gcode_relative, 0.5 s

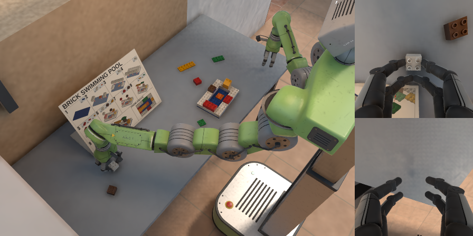R 371 -422 71, 0 0 -100, 38 -92 0, 50, tips 19 -33 147, 18 33 147, -18 33 147, -18 -33 146. L 591 502 30, 0 0 -100, -3 100 0, 26, tips 19 20 147, 18 -22 147, -18 -7 142, -18 5 141. Base. Camera -11 787 1249, 36 -44 -82, -77 -64 0

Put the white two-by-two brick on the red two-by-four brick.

T2 G91 G1 X-19.4 Y-70.4 Z37.5 A-0.2 B0.1 C0.5 S11.2
